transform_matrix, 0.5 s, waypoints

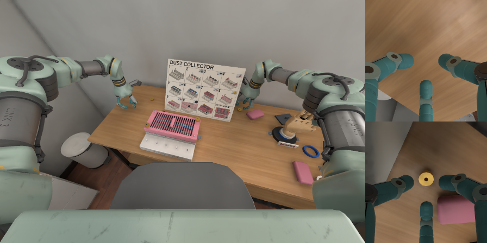R 649 -371 60, 9 0 -100, -25 -97 -3, 37, tips 0 -26 147, 23 13 147, -23 14 147. L 626 310 80, 1 0 -100, -44 -90 0, 36, tips 0 26 147, 23 -13 147, -23 -13 146. Base. Head 0 52. Camera 103 0 591, 61 0 -79, 0 -100 0
right matrix: 0.963 -0.253 0.087 0.649 -0.254 -0.967 0.003 -0.371 0.083 -0.026 -0.996 0.060; gripper: 0.037; thumb: 0.000 -0.026 0.147; index: 0.023 0.013 0.147; middle: -0.023 0.014 0.147
left matrix: 0.896 -0.444 0.005 0.626 -0.444 -0.896 0.001 0.310 0.004 -0.003 -1.000 0.080; gripper: 0.036; thumb: 0.000 0.026 0.147; index: 0.023 -0.013 0.147; middle: -0.023 -0.013 0.146
base: 0.000 0.000 0.000
head: -0.001 0.905

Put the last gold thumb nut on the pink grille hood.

right matrix: 0.963 -0.254 0.088 0.649 -0.255 -0.967 0.003 -0.371 0.084 -0.026 -0.996 0.018; gripper: 0.025; thumb: 0.000 -0.021 0.147; index: 0.014 0.008 0.147; middle: -0.019 0.011 0.147
left matrix: 0.896 -0.444 0.005 0.626 -0.444 -0.896 0.002 0.310 0.004 -0.004 -1.000 0.079; gripper: 0.037; middle: -0.024 -0.013 0.145
base: 0.000 0.000 -0.001
